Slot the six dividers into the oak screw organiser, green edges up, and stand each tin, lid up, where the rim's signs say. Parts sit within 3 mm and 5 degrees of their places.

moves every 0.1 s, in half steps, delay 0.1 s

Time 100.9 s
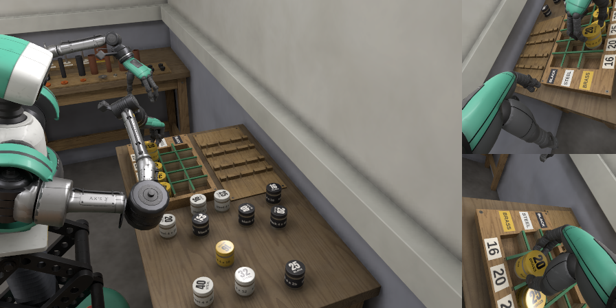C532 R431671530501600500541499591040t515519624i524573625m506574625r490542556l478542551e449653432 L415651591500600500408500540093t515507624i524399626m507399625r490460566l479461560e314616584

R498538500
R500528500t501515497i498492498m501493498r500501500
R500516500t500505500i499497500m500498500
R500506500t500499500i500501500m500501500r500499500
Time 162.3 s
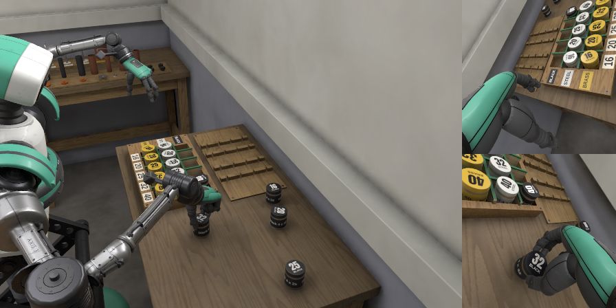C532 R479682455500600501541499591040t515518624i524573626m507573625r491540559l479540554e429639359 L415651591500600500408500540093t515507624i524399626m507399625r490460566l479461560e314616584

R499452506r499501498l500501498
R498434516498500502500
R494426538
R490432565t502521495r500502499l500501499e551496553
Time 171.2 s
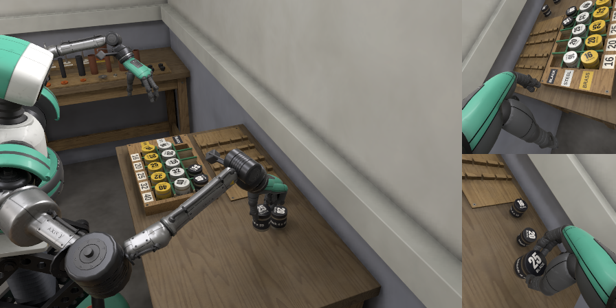C532 R518662444501600500562500578040t515519624i524574625m506573625r490541557l478541552e441637373 L415651591500600500408500540093t515507624i524399626m507399625r490460566l479461560e314616584

R434500596502490502500r500501499l500501499e514500521
R436498598502490502500e517498528
R436498598500490500500e521502536
R436498598500490500500e522506542
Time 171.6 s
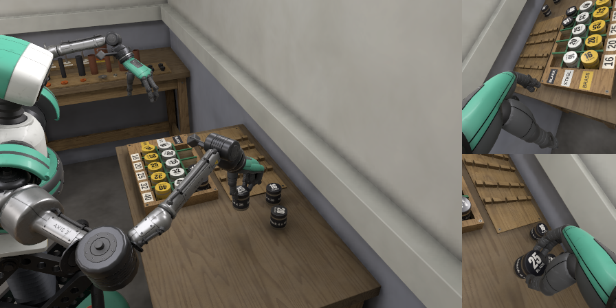C532 R505663464500600500556500583040t515519624i524574625m506573625r490542556l478542551e444637377 L415651591500600500408500540093t515507624i524399626m507399625r490460566l479461560e314616584

R434500598500490500500e522500544
R434498598502490500500
R436496598502490500500
R436498596502490500500
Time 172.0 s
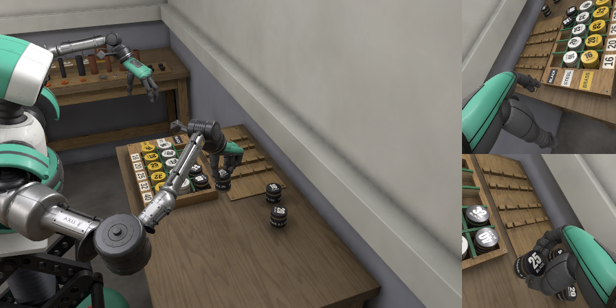C532 R492663484500600500551500586040t515519624i524574625m506573625r490542556l478542551e449638386 L415651591500600500408500540093t515507624i524399626m507399625r490460566l479461560e314616584

R436498596500490500500
R434498596500490500500
R434498598500490500500
R436500596502490500500e510492579
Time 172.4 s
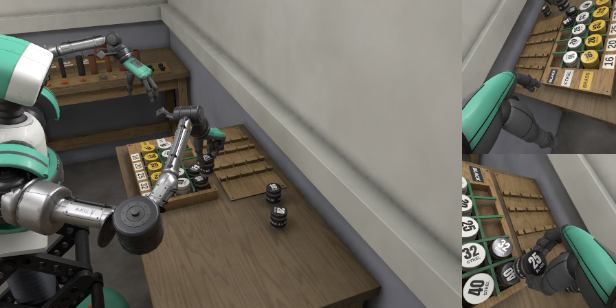C532 R479663504500600500544500590040t515519624i524574625m506573625r490542556l478542551e453638400 L415651591500600500408500540093t515507624i524399626m507399625r490460566l479461560e314616584

R441502593e507490577
R446506583
R455508566500500500500t500521496
R467506547
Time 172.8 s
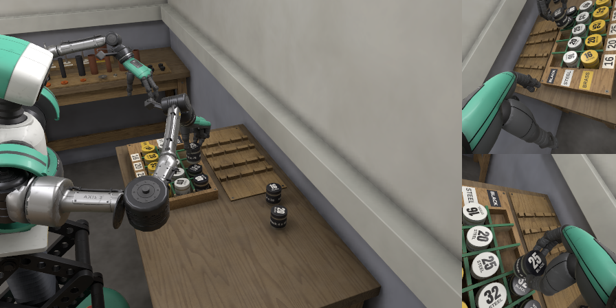C532 R468664522500600500541500591040t515519624i524574625m506573625r490542556l478542551e455637416 L415651591500600500408500540093t515507624i524399626m507399625r490460566l479461560e314616584

R482504524
hold
hold
hold
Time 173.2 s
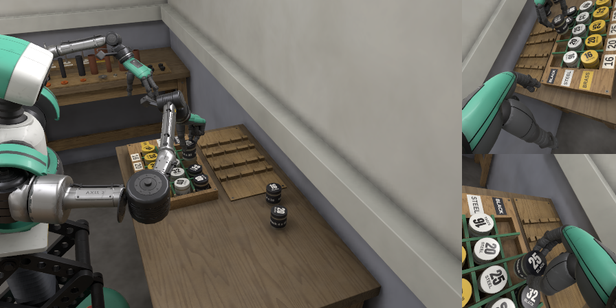C532 R464665527500600500541500591040t514519625i524573625m506573625r490542556l478542551e454637422 L415651591500600500408500540093t515507624i524399626m507399625r490460566l479461560e314616584

R502508500
R504520500
R502536500t502521495
R502542500
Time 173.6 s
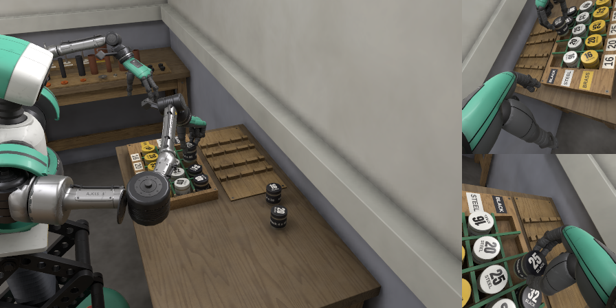C532 R465667527500600500541500591040t514519625i524573625m506573625r490542556l478542551e454639422 L415651591500600500408500540093t515507624i524399626m507399625r490460566l479461560e314616584

R500546500
R500544498
R498538498
R500526500t502516497i499491498m500492498
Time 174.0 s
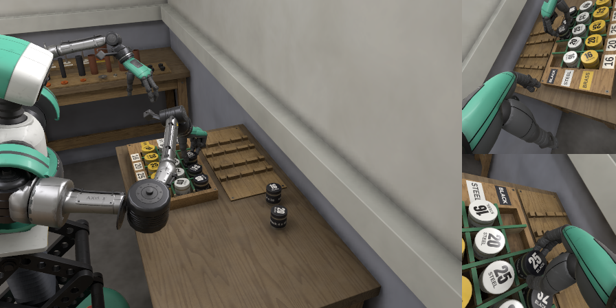C532 R465677527500600500541500591040t514519624i524574625m506573625r490542556l478542551e454643421 L415651591500600500408500540093t515507624i524399626m507399625r490460566l479461560e314616584

R500514500t501505499i500497499m500497499
R500506500t500499500i500501500m500501500
Ri500502500
R498500500t499499500i500502500m500502500
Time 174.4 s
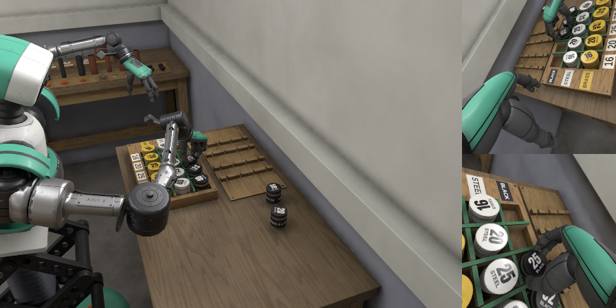C532 R465680527500600500541500591043t515517624i524575625m506574625r490542556l478542551e453645420 L415651591500600500408500540093t515507624i524399626m507399625r490460566l479461560e314616584

Rt500498500i500502500m500502500
Rt500495500i500505500m500506500r500499501l500499501
R500500500t500494500i500507500m500507500r500497503l500500503
Rt500496500i500505500r500498506l500499504
Rl501498506
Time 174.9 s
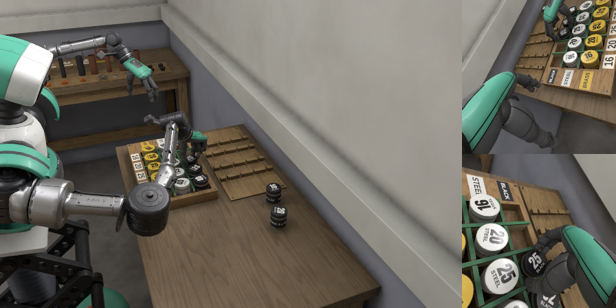C532 R465680527500600500541500591052t515513624i524580625m506580625r490541557l478542552e453645420 L415651591500600500408500540093t515507624i524399626m507399625r490460566l479461560e314616584

R500494500
R500474498r500500502l500499502e504482500
R507458493r500500502l500500502e504474496
R533458471r500500502
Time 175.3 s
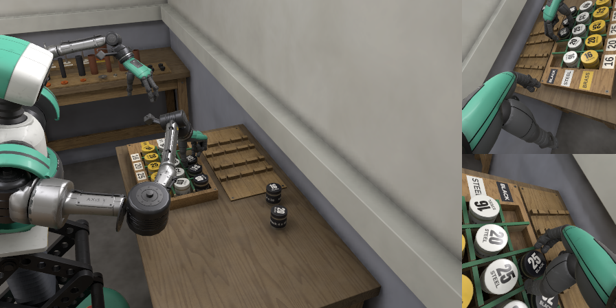C532 R465678527500600500541500591057t514511624i524582625m506582625r490540562l478540558e454644420 L415651591500600500408500540093t515507624i524399626m507399625r490460566l479461560e314616584

R560470446500502500500r500500502
R577486427500504500500r500500502l501499501
R580496423
R582500424500504500500
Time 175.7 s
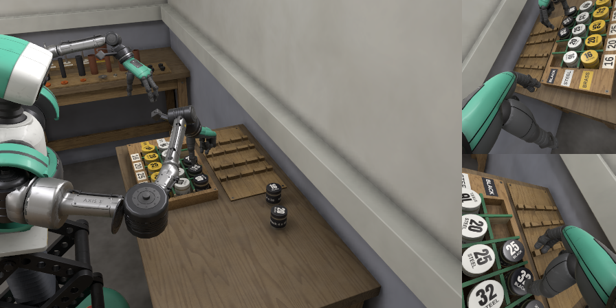C532 R475672518500600500542500591057t515511624i524582625m506583625r490540565l478540559e454641413 L415651591500600499408500540093t515507624i524399626m507399625r490460566l479461560e314616584

R582498426
R582500426498504500500e496492455
R582500424
R582500424500504500500
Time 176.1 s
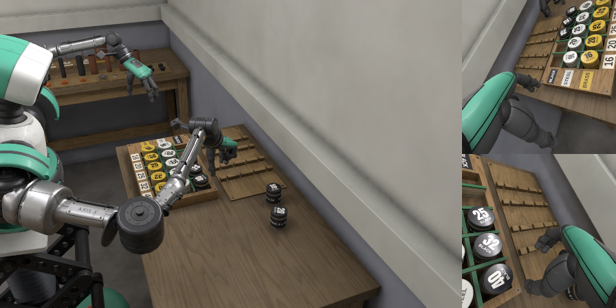C532 R492672502500600500544500590057t515511624i524582625m506583625r490540566l479539560e453641403 L415651591500600500408500540093t515507624i524399626m507399625r490460566l479461560e314616584

R582498424
R582500424500504500500
R582500424
R582502426498504500500
